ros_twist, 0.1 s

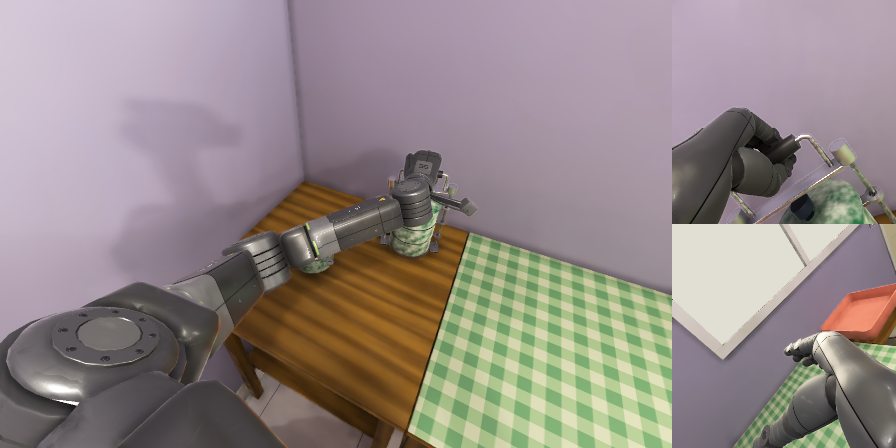R 322 -426 1223, 77 59 -26, 61 -79 5, 96, tips 15 -12 123, 21 106 124, 4 106 125, -13 107 122, -28 104 102. L 708 272 1012, 65 22 -72, -69 -22 -69, 0, tips 15 -48 120, 21 -53 125, 4 -49 122, -12 -49 121, -27 -53 109. Base. Head 38 42. Camera 62 51 1440, 58 46 -67, 62 -78 -1

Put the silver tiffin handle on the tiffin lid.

right_twist: {linear: {x: 0.000, y: 0.000, z: 0.000}, angular: {x: 0.00, y: 0.00, z: 0.00}}
right_gripper: {position: 0.096}
right_thumb: {thumb_x: 0.000, thumb_y: 0.000, thumb_z: 0.000}
right_index: {index_x: 0.000, index_y: 0.000, index_z: 0.000}
right_middle: {middle_x: 0.000, middle_y: 0.000, middle_z: 0.000}
right_ring: {ring_x: 0.000, ring_y: 0.000, ring_z: 0.000}
right_little: {little_x: 0.000, little_y: 0.000, little_z: 0.000}
left_twist: {linear: {x: 0.000, y: 0.001, z: -0.007}, angular: {x: 0.00, y: 0.00, z: 0.00}}
left_gripper: {position: 0.000}
left_thumb: {thumb_x: 0.000, thumb_y: 0.000, thumb_z: 0.000}
left_index: {index_x: 0.000, index_y: 0.000, index_z: 0.000}
left_middle: {middle_x: 0.000, middle_y: 0.000, middle_z: 0.000}
left_ring: {ring_x: 0.000, ring_y: 0.000, ring_z: 0.000}
left_little: {little_x: 0.000, little_y: 0.000, little_z: 0.000}
cmd_vel: {linear: {x: 0.000, y: 0.000}, angular: {z: 0.00}}
head: {pan: 0.00, tilt: 0.00}
